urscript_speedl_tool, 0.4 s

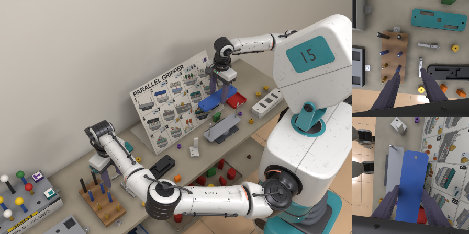R 178 1060 1084, 0 100 0, -64 0 77, 55. L -229 1087 693, 0 100 0, 56 0 83, 52. Base. Camera 2070, 0 74 67, 100 0 0

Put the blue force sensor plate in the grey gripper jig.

speedl(in_tool([0.046, 0.002, -0.004, 0.01, -0.01, -0.06]), a=5) # right
rq_move(164) # right
speedl(in_tool([0.000, 0.000, 0.000, 0.00, 0.00, 0.00]), a=5) # left
rq_move(152) # left
set_base([0.000, 0.000, 0.000])
